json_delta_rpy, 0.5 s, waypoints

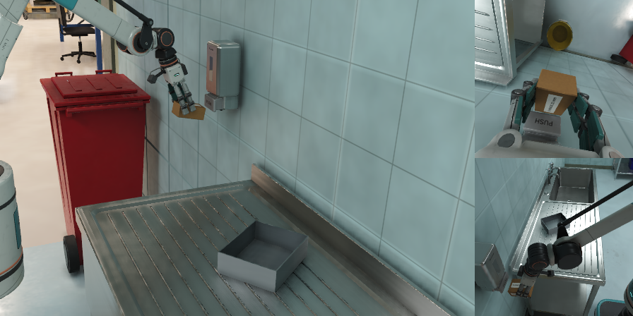R 742 204 236, 34 0 -94, 0 100 0, 66. Camera 86 -1537 760, 42 83 -36, 90 -44 4

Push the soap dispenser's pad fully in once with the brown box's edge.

{"arm": {"position": {"x": 13.7, "y": -6.2, "z": 2.1}, "rotation": {"roll": 0.0, "pitch": -0.1, "yaw": 0.0}, "grip": 0.49}}
